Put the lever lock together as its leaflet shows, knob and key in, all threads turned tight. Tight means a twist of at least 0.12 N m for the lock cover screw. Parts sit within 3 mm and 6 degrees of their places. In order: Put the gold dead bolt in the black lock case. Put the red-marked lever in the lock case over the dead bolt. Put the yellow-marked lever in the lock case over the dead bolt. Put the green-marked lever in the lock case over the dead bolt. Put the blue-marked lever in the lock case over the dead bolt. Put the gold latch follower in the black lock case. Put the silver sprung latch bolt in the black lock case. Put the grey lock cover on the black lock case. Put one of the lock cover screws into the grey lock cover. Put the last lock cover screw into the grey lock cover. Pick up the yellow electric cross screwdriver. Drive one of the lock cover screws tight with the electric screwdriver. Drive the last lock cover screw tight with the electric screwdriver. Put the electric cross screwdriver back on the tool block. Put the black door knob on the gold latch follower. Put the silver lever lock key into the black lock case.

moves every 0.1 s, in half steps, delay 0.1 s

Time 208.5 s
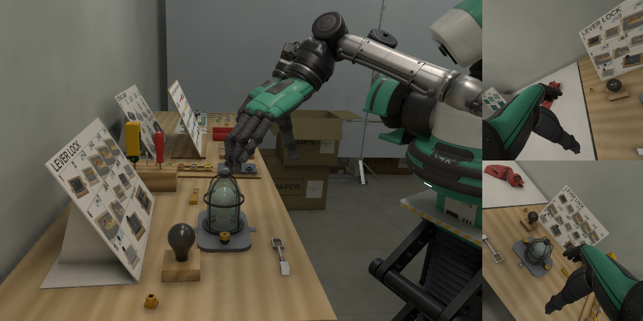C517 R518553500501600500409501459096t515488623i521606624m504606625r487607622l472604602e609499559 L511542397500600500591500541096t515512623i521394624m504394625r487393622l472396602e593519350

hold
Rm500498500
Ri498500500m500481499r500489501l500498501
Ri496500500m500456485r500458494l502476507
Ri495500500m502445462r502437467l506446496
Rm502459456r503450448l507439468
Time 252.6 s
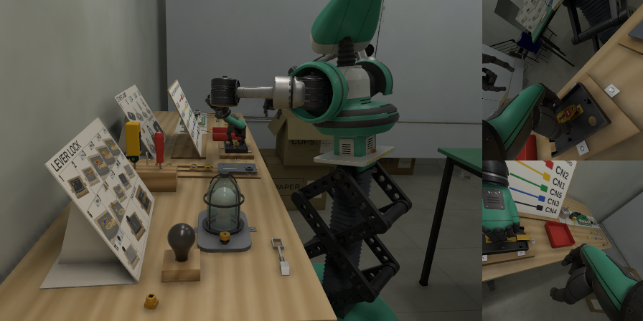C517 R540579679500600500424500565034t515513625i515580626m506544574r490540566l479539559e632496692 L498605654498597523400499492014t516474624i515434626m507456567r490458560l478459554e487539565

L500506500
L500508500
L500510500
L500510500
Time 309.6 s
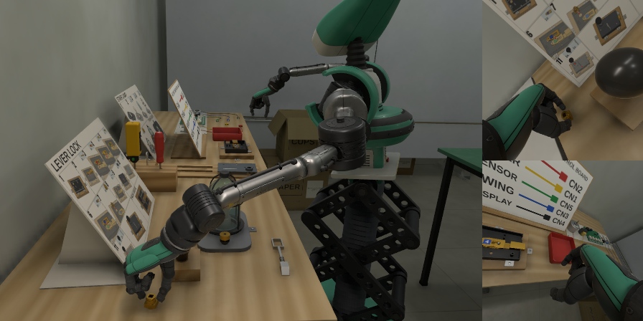C517 R524580693500600500410500543034t515513625i515580626m506544574r490540566l479539559e631519676 L461611397500600500599500486010t515470624i515435625m507456574r490460566l478461559e554545434

Lt500496500i500504500
Lt500495500i500504500
Lt500499500i500501500
Lt500495498i500505498r500500499
Lt501491497i501508497m500500497r500500497l501500497
L500496500
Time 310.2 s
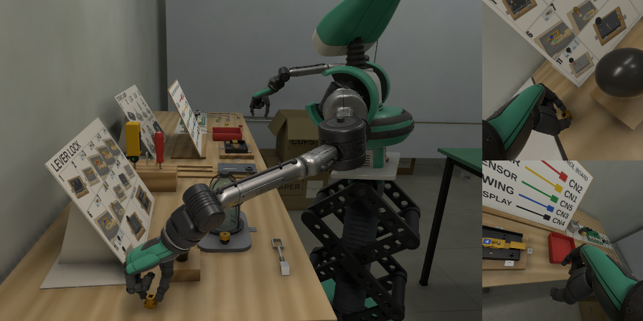C517 R524580693500600500410500543034t515513625i515580626m506544574r490540566l479539559e631519676 L462611397500600500599500486006t515467625i515438625m507456574r490460566l478461559e554545434

L500470500m500500497r500500497
L500440500i501507498m500500497r500500497l501500498
L499412502m500500497l501500498
L499396502m500500497r500500497l500500498
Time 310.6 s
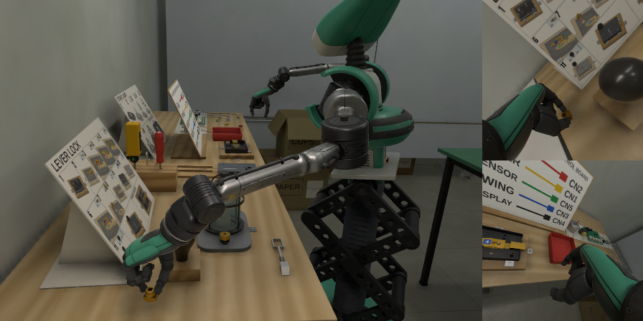C517 R524580693500600500410500543034t515513625i515580626m506544574r490540566l479539559e631519676 L462605397500600500599500486004t515466624i515439625m507456570r490460562l479461556e555544434

L500390500m500500497l500500498
L500390503m500500497r500499497l500500498
L501394513
L503402530m500500497l500499498
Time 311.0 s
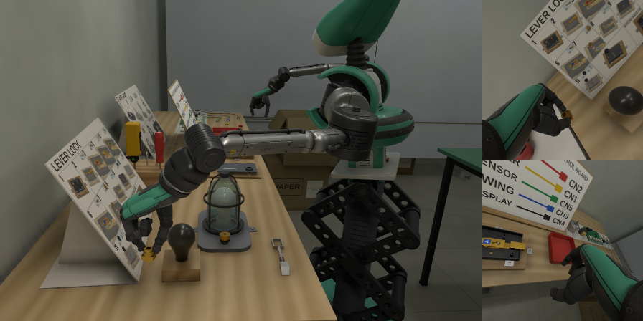C517 R524580693500600500410500543034t515513625i515580626m506544574r490540566l479539559e631519676 L462583397500600500599500486004t515466624i515439625m507456566r491460559l479461553e557539433

L509432560501508498500r499499498e520500497
L512464590501516498500e532508496
L513488605500520500500e540514496
L514498611502520501500m499499499r500498499l500499500
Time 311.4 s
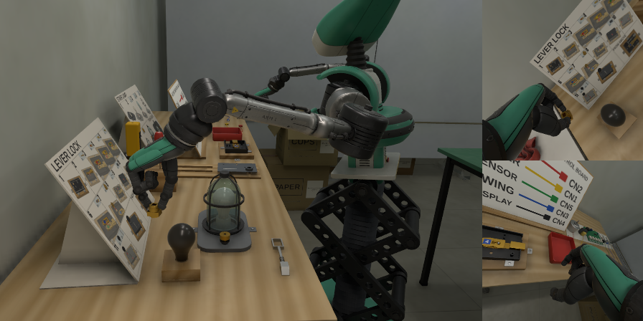C517 R524580693500600500410500543034t515513625i515580626m506544574r490540566l479539559e631519676 L463568409500600500598500481004t515466624i515439625m507456563r490458556l479460551e561538432

L514500611503518500500
L516502612503518500500
L515502614501518498500
L516502612501518498500
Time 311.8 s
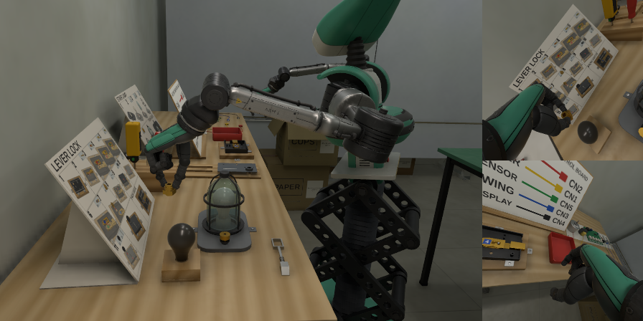C517 R524580693500600500410500543034t515513625i515580626m506544574r490540566l479539559e631519676 L466567432500600499595500468005t515466624i515439625m506455563r490457556l478459551e569540432

L514502611503518500500e504506501
L514502611503518500500e497506500
L514500611503518500500e490502500
L514498611503516500500e486496500
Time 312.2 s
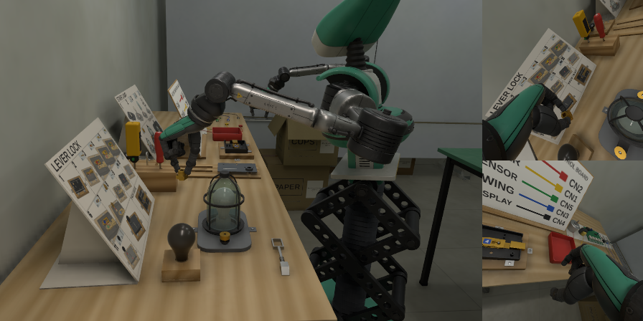C517 R525580693500600500410500543034t515513625i515580626m506544574r490540566l479539559e631520676 L469568456500600499590500456005t515466624i515439625m506455562r490457556l478459551e570540432

L517500610501516498500e477496501
L517500610500518500500
L514500611502518501500
L514498611503518500500
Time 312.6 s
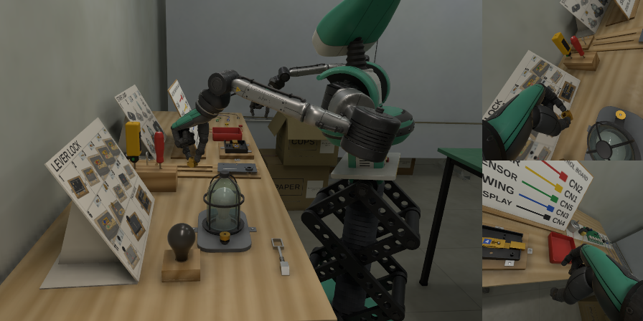C517 R525580693500600500410500543034t515513625i515580626m506544574r490540566l479539559e631519676 L472568479500600499584499445005t515466624i515439625m506455562r490457556l478459551e566539432

L515500609501518498500
L516500608500516500500
L514500608502516501500
L515498609503516500500
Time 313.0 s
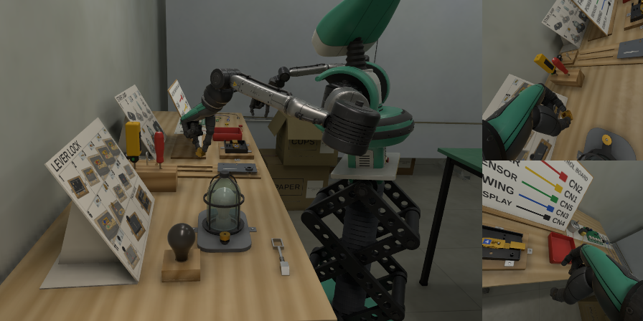C517 R524580693500600500410500543034t515513625i515580626m506544574r490540566l479539559e631519676 L475568503500600499576499435005t515466624i515439625m506455562r490457556l478459551e555536433

L515498609500518500500
L515500609500518500500
L515502609502518501500
L516504608502518501500
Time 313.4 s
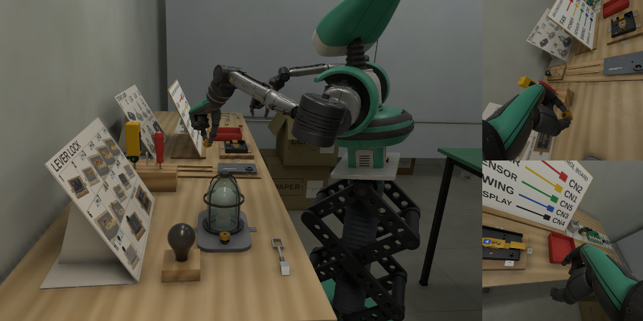C517 R524580693500600500410500543034t515513625i515580626m506544574r490540566l479539559e631519676 L478568526500600499567499426005t515466624i515439625m506455562r490457556l478459551e539534439

L515508606500516500500e420490553
L515516606500516500500e423488560
L515524606502516501500e429492565
L514532604502516501500e433498573
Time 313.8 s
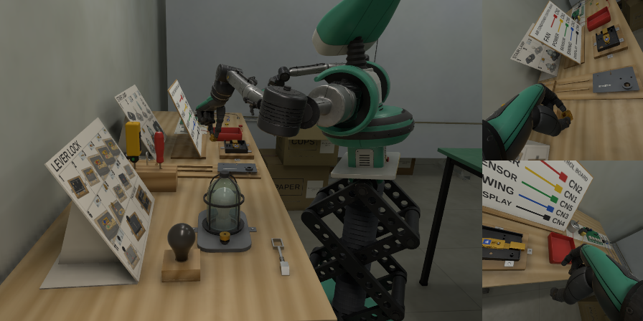C517 R524580693500600500410499543034t515513625i515580626m506544574r490540566l479539559e631519676 L481570550500600499557499418005t515466624i515439625m506455562r490457556l478459551e521532450

L513530605502516501500e438498576
L514530604502516501500
L514532604502516501500
L514532604503516500500
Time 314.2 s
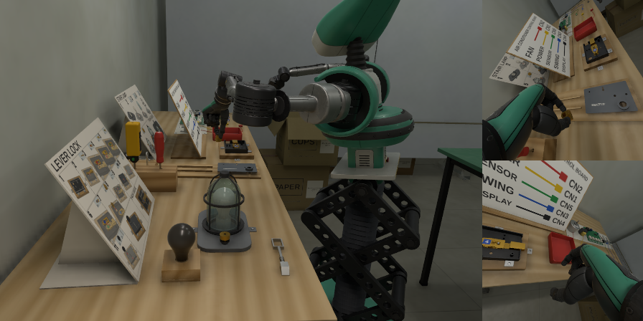C517 R524580693500600500410500543034t515513625i515580626m506544574r490540566l479539559e631519676 L484577575500600499545499411005t515466624i515439625m506455562r490457556l478459551e505532472

L514532604502516501500
L512532604502516501500e470508597
L512532604502516501500e477508597
L513530603502516501500e485512600
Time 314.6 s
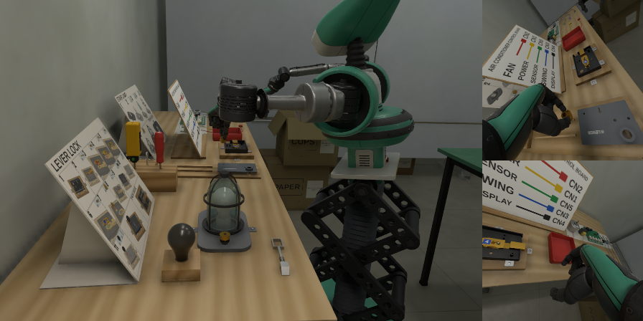C517 R524580693500600500410500543034t515513625i515580626m506544574r490540566l479539559e631519676 L486583595500600499536499407005t515466624i515439625m506455562r490457556l478459551e499534487

L514532604502516501500e492518600
L512530604502516501500e501518602
L513532603502514501500e510520600
L512530600502514501500e517522600
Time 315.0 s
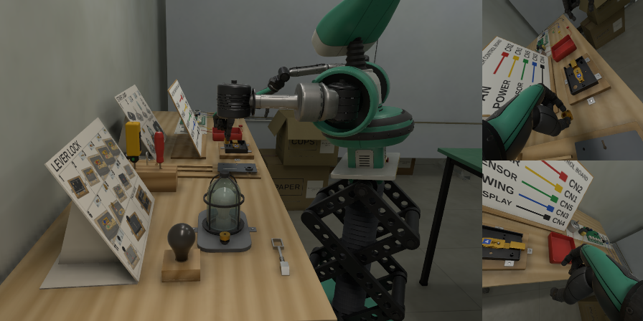C517 R524580693500600500410500543034t515513625i515580626m506544574r490540566l479539559e631519676 L489590617501600499524499403005t515466624i515439625m506455562r490457556l478459551e497537509

L511530591502516501500e522524590
L507528576502514501500e524522576
L503526554503508502500
L501526530
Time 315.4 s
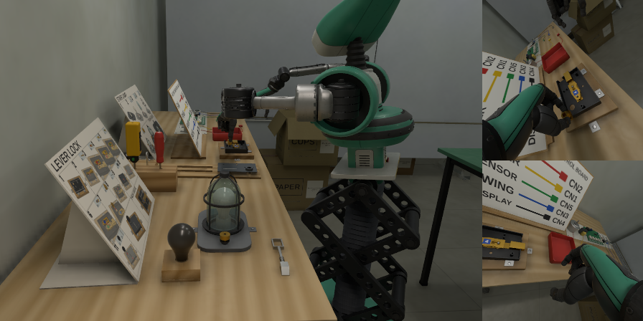C517 R524580693500600500410500543034t515513625i515580626m506544574r490540566l479539559e631519676 L492597638501600499512499401005t515466624i515439625m506455562r490457556l478459551e502542532

L497516510502500501500
hold
L498500499
hold
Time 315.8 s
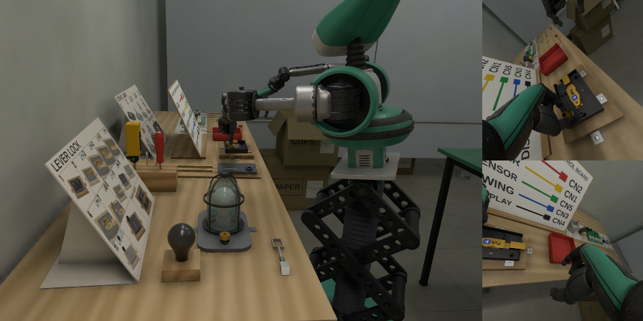C517 R524580693500600500410500543034t515513625i515580626m506544574r490540566l479539559e631519676 L492600641500600499512499401005t515466624i515439625m506455562r490457556l478459551e503544534

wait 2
L498498499
hold
L497500500
hold
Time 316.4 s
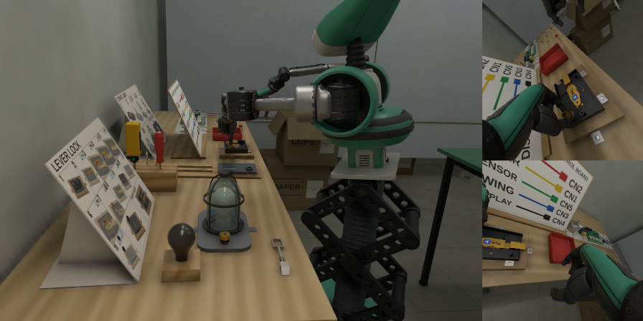C517 R524580693500600500410500543034t515513625i515580626m506544574r490540566l479539559e631519676 L492600641500600500512500401005t515466624i515439625m506455562r490457556l478459551e503544533

hold
L501498498
L500498503
L501500513500502503500
L501506516501504506500
L502512511
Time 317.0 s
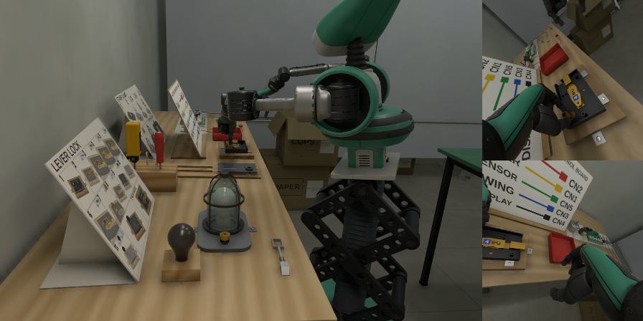C517 R524580693500600500410500543034t515513625i515580626m506544574r490540566l479539559e631519676 L492601643499600500511500401005t515466624i515439625m506455562r490457556l478459551e504544536

L499518504
L502518501t499492497
L500514500
hold
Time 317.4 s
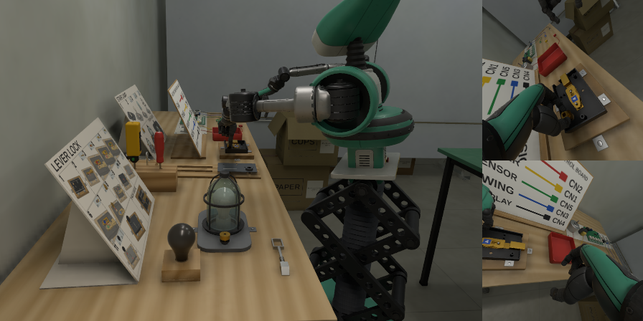C517 R524580693500600500410500543034t515513625i515580626m506544574r490540566l479539559e631519676 L492604644498600500510500401004t514466624i515439625m506455562r490457556l478459551e504546537

hold
Lt502492498
hold
L501500498503496500500
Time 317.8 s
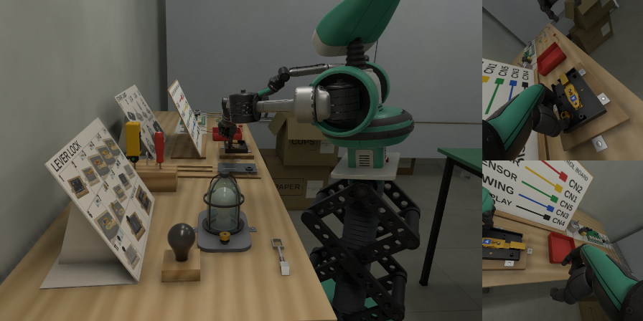C517 R524580693500600500410500543034t515513625i515580626m506544574r490540566l479539559e631519676 L492605644498600500510500401004t514466624i515439625m506455562r490457556l478459551e504546537

L501500498506490499500
L501504498507488497500
L501508498
L501508498
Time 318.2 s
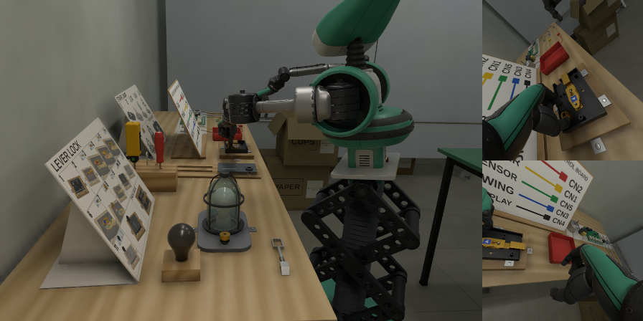C517 R524580693500600500410500543034t515513625i515580626m506544574r490540566l479539559e631519676 L492605644498600503516503401004t515466624i515439625m506455562r490457556l478459551e504547535

L500498500
hold
L500500500
L501500498
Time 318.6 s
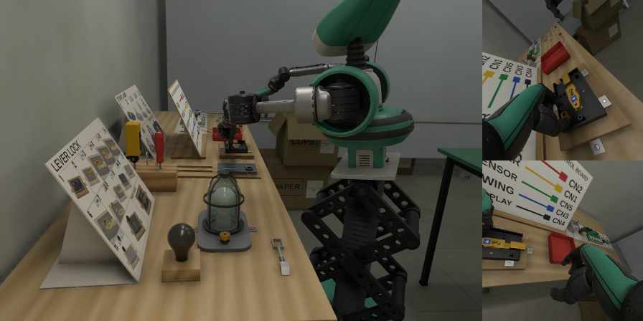C517 R524580693500600500410500543034t515513625i515580626m506544574r490540566l479539559e631519676 L492606644499600504517504401004t515466624i515439625m506455562r490457556l478459551e504547535

hold
hold
hold
L501500498499504502500
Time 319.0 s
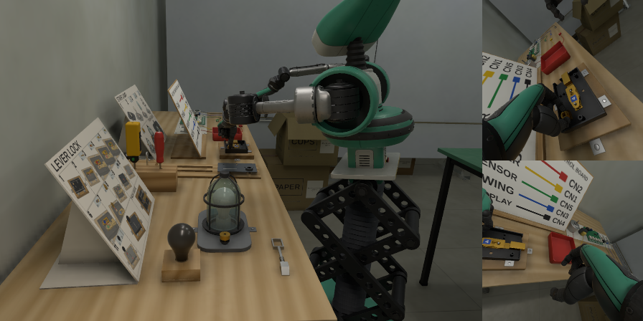C517 R524580693500600500410500543034t515513625i515580626m506544574r490540566l479539559e631519676 L492606644499600504517504401004t515466624i515438625m506455562r490457556l478459551e504547535

L500500500496510502500
L498502499496508502500
hold
hold
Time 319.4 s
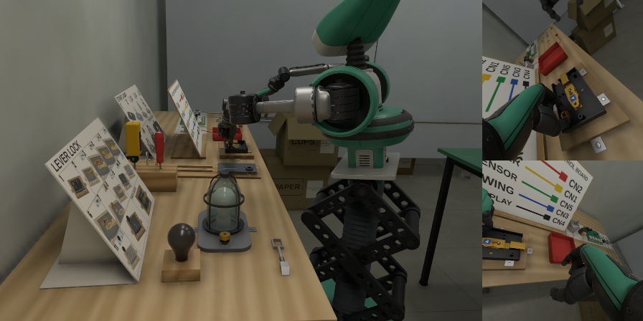C517 R524580693500600500410500543034t515513625i515580626m506544574r490540566l479539559e631519676 L492606644498600502512502401004t515465624i515438625m506455562r490457556l478459551e504547535

L501500498
L503500500
hold
L500500500
